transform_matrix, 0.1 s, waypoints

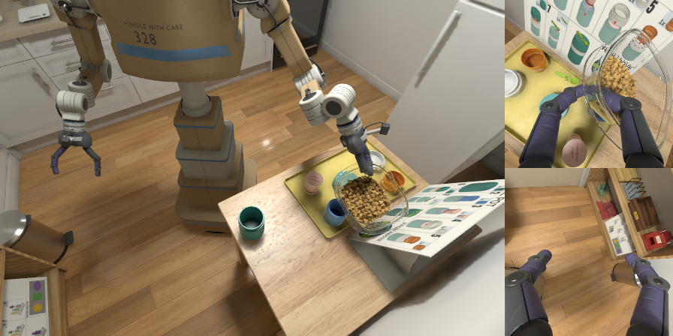R 380 -339 137, 61 -13 -78, 19 -93 31, 106, tips 0 -62 146, 0 61 147. L 379 618 229, 35 54 -77, 93 -32 19, 0, tips 0 6 145, 0 -6 146. Base. Camera 797 317 805, -57 -6 -82, -8 100 -2
right matrix: 0.769 0.190 0.610 0.380 0.335 -0.933 -0.132 -0.339 0.544 0.306 -0.781 0.137; gripper: 0.106; thumb: 0.000 -0.062 0.146; index: 0.000 0.061 0.147
left matrix: 0.138 0.928 0.347 0.379 0.778 -0.319 0.542 0.618 0.613 0.195 -0.765 0.229; gripper: 0.000; thumb: 0.000 0.006 0.145; index: 0.000 -0.006 0.146
base: 0.000 0.000 0.000

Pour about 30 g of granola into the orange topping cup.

right matrix: 0.769 0.190 0.610 0.379 0.335 -0.933 -0.131 -0.340 0.545 0.305 -0.781 0.137
left matrix: 0.190 0.932 0.309 0.338 0.762 -0.338 0.552 0.656 0.619 0.131 -0.774 0.239; thumb: 0.000 -0.023 0.125; index: 0.000 0.037 0.110
base: 0.000 0.000 -0.001
